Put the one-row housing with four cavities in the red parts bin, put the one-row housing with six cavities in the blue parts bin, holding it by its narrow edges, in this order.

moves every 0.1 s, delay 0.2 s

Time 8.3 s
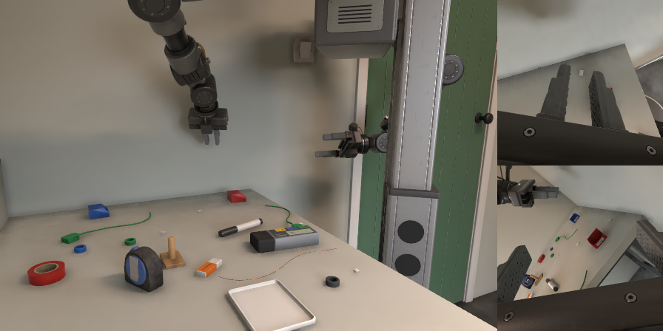C512 R559546557400504491495560580110e661482559 L473543535503579562600501494022e454452445

hold
L499500499499500500500
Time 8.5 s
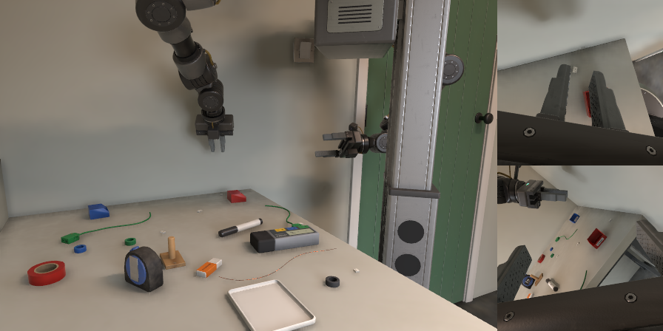C512 R559546557400504491495560580110e661482559 L475549537502582556600500496022e455454450

hold
hold
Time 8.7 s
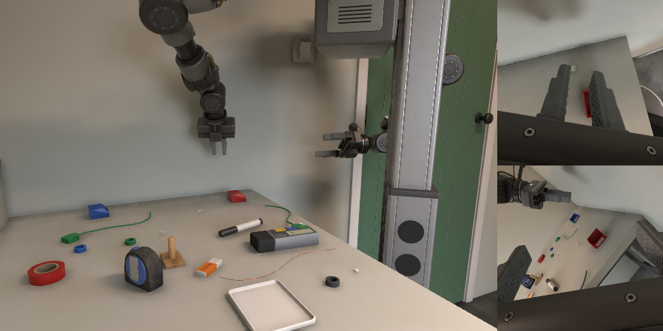C512 R559546557400504491495560580110e661482559 L475549537502583556600499497022e455454451

L501500501
R500504500e500504500 L501504501e500503501
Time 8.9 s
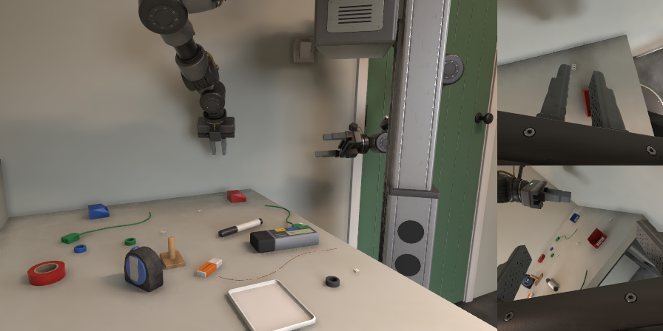C512 R559546557400504491495560580110e661482559 L475549537502583555600500497022e455454451

R500511500e500511500 L500511500e500510500
R500518500e500518500 L500518499e500518500
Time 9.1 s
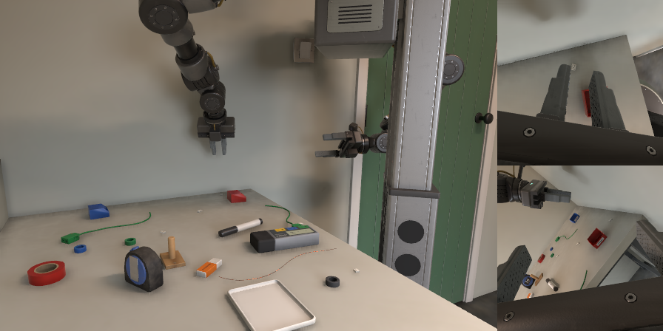C512 R559546557400504491495560580110e661483559 L475549538502583555600500497022e455454451

R500524500e499523500 L500524500e501523500
R500527500e497525501 L500527500e501526500
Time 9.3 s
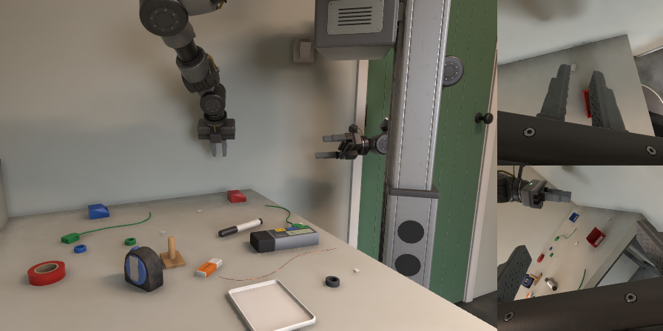C512 R560549557400504491495560580110e660487559 L475552538502583555600500497022e455458451

R500524500e498523501 L500524500e501524500
R500521500e500520500 L500520500e500521500
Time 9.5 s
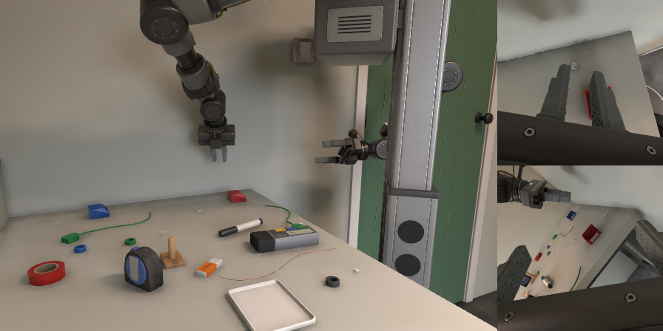C512 R559555557400503491495560580110e660492559 L475558537502583555600500497022e455464451

R500519500e501520500 L500519500e500519500
R500520500e501520500 L500520500e500520500
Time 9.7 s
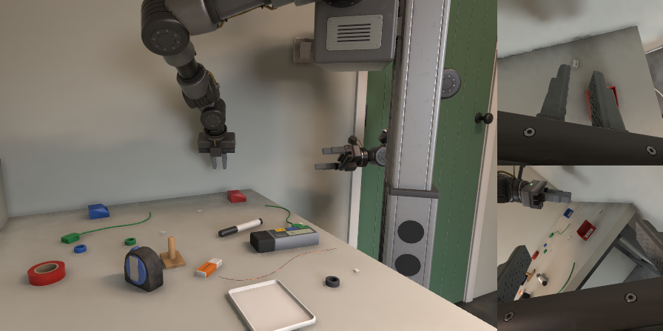C512 R559560557400503491495560580110e660497559 L475563538502583555600500496022e455468451

R500520500e501520500 L500520500e500520500
R500521500e500521500 L500521500e500521500
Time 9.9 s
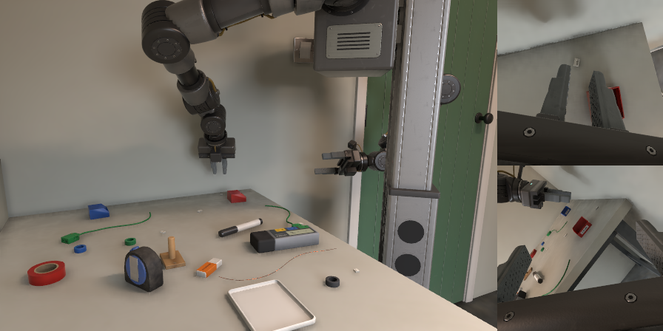C512 R559564557400503491495560580110e660501559 L475567537502583555600500497022e455473451

R500519500e501519500 L500519500e500519500
R500514500e503516499 L500514500e499516499
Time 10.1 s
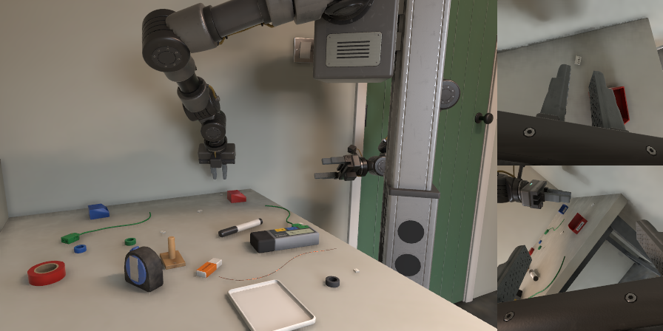C512 R559569557400503491495560580110e660505559 L475572537502583555600500497022e455477451

R500507499e503509499 L500507500e498509499
Re501503499 Le499502500
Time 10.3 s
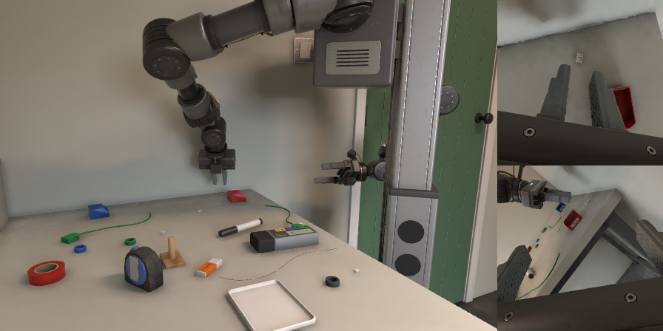C512 R559572557400504491495560580110e660509559 L475576537502583555600500497022e455481451

hold
hold
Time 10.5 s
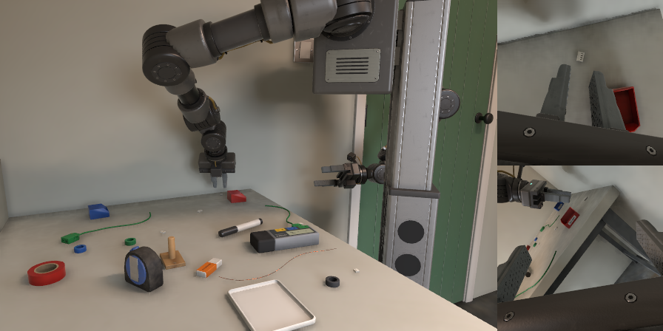C512 R559573557400504491495560580110e661510559 L475576538502583555600500497022e455481451

R500501501
hold
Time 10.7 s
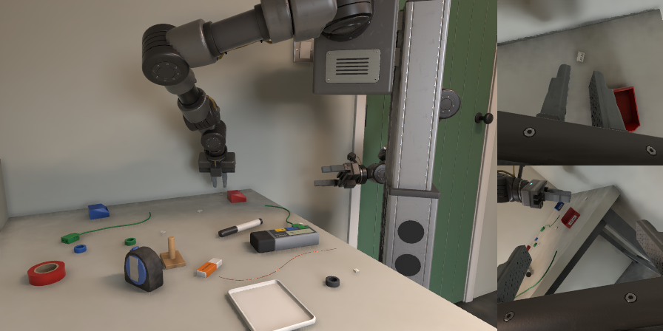C512 R559573556400504491495560580110e661510559 L475576537502583555600500497022e455481451

L501503506
L501506515
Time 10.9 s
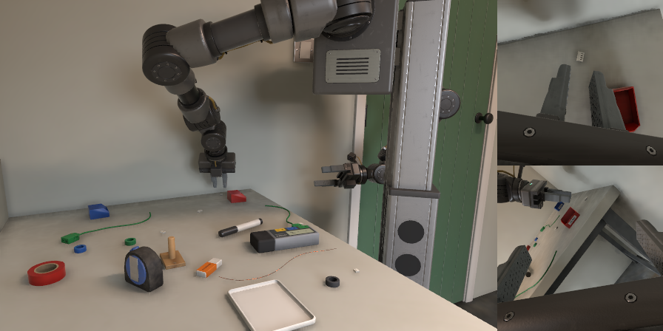C512 R559574557400504491495560580110e661510559 L475576538502583555600500497022e455481451

L501509519
R500500500 L501512518
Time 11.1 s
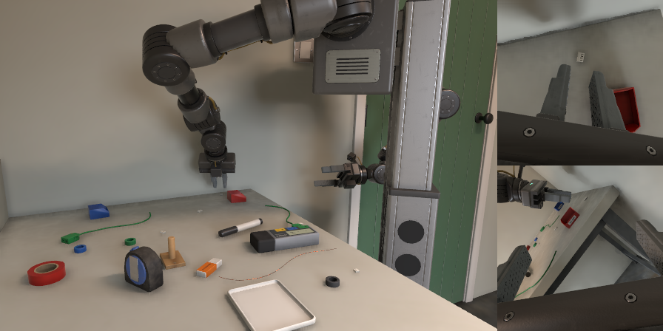C512 R559573557400504491495560580110e661510559 L476577539502583555600500496022e456482454

L501513513500499501500
L501512507
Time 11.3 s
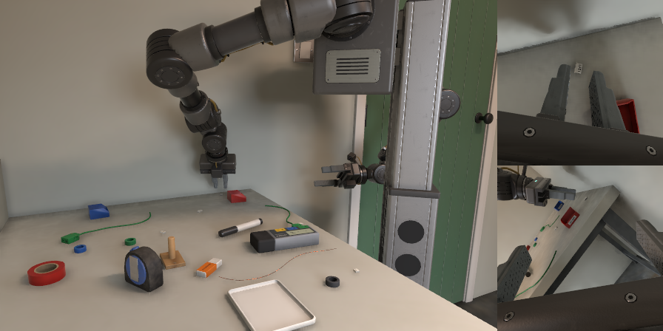C512 R559574557400504491495560580110e661510559 L476579544502583555600500496022e457485458

L500511502
L500509500
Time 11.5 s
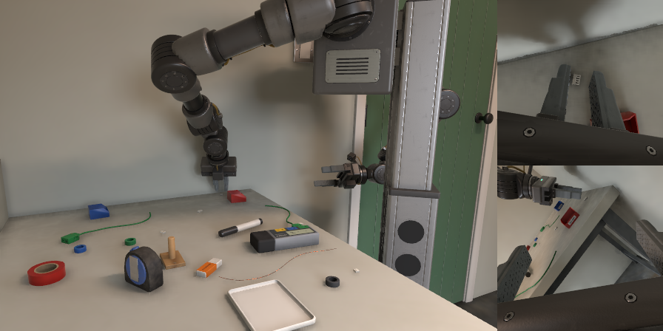C512 R559574557400504491495560580110e661510559 L476582546501583555600500497022e458487460

L499505500
L500502500
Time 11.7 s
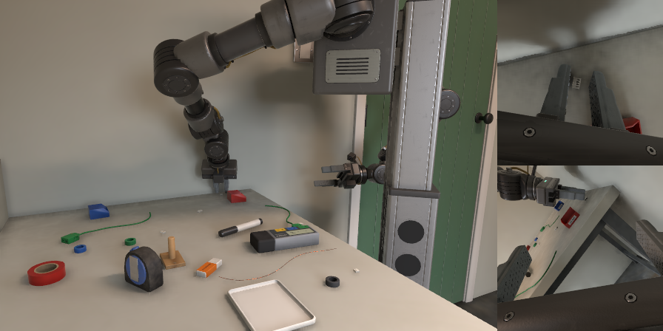C512 R559573557400504491495560580110e661510559 L476585546501583555600500497022e459488460

hold
hold
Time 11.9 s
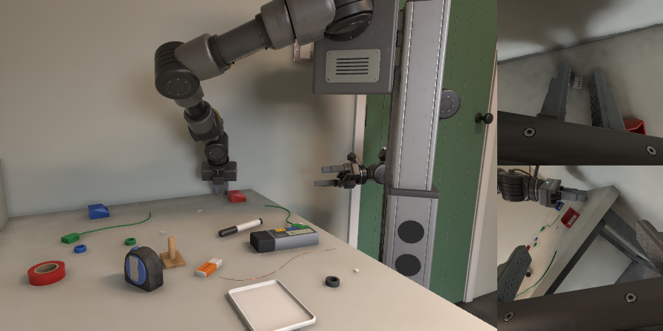C512 R559573557400504491495560580110e661510559 L476585546501583555600500497021e459489460

L500500500500500500485
hold
hold
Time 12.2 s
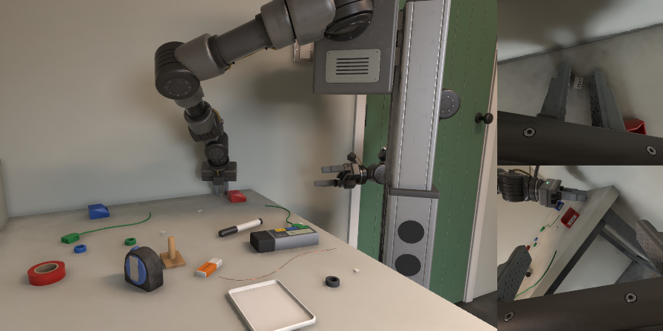C512 R559574557400504491495560580110e661510559 L476585546501583555600500497019e459489460

hold
hold
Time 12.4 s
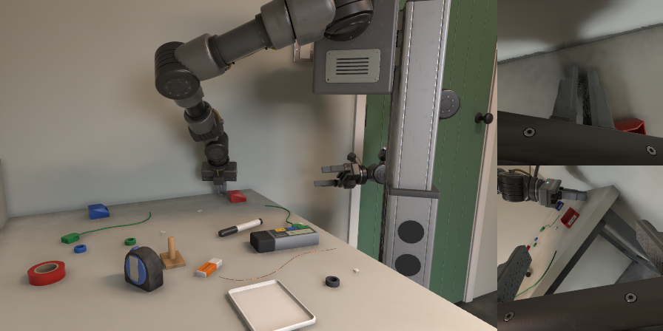C512 R559573557400504491495560580110e661510559 L476585546501583555600500497007e459489460

L500500500500500500497
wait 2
L500488500
L502477498500499500500
L507472491498493499500
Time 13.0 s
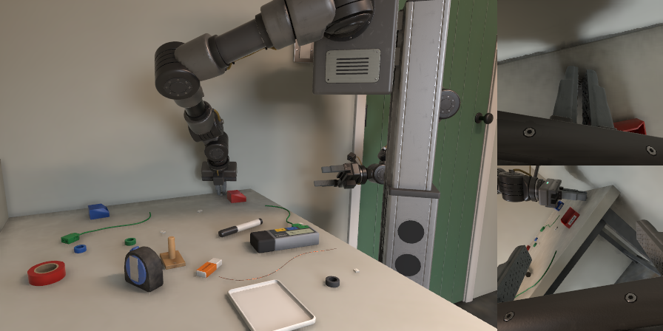C512 R559574557400504491495560580110e661510559 L476585546501583555600500497007e458488460

L515476483497486499500
L520482476496483499500e497489499
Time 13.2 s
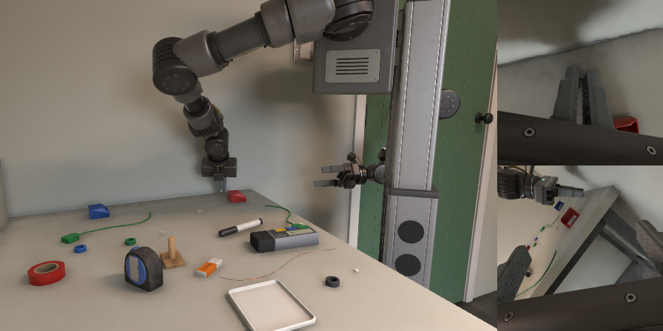C512 R559574557400504491495560580110e661510559 L476579545500583555600500499007e457484458

L523491473495483499500
L521501476495484499500
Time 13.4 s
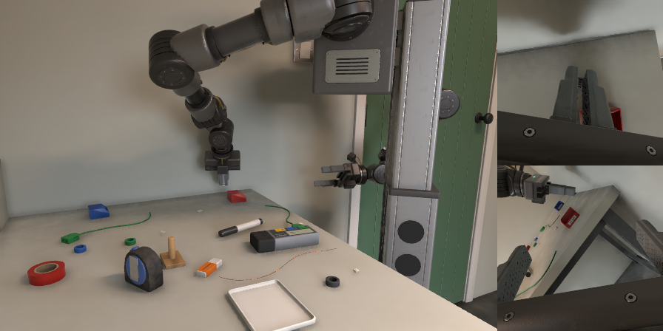C512 R559574557400504491495560580110e661510559 L480574541495585553599500511007e456481457

L518509481496486500500
L511508488497492500500
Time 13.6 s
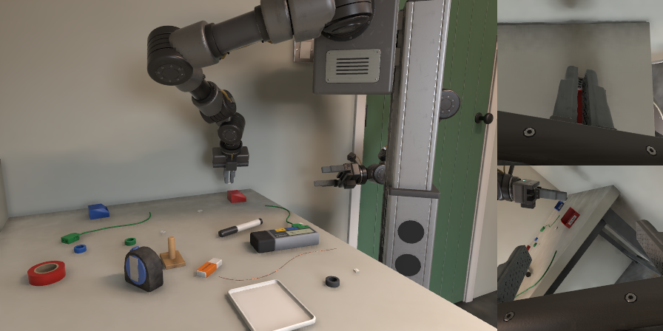C512 R560573557400503491495560580110e661510559 L485573536489587549597499523007e456482458

hold
hold
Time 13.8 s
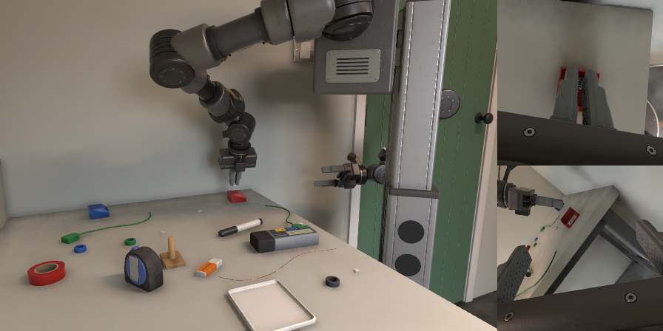C512 R559574557400504491495560580110e661510559 L488575532485588545595500532007e457484460

L500500500500500500500
L500501500
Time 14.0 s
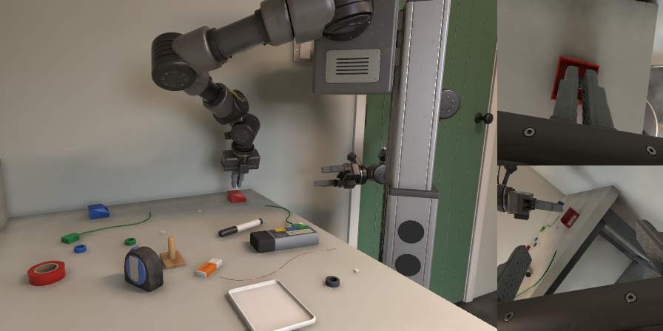C512 R559573557400504491495560580110e661510559 L489575532485588545595500532007e457484460

L500508500
L500516500
